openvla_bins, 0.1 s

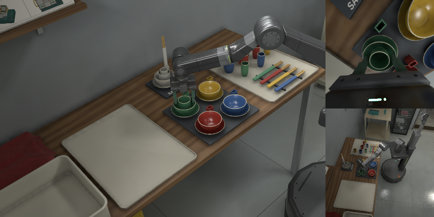R 99 -39 1728, 10 77 63, 99 -8 -6, 69. Base. Camera 1155, -11 -77 -63

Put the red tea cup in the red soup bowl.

128 124 125 128 128 128 160 128 128 128
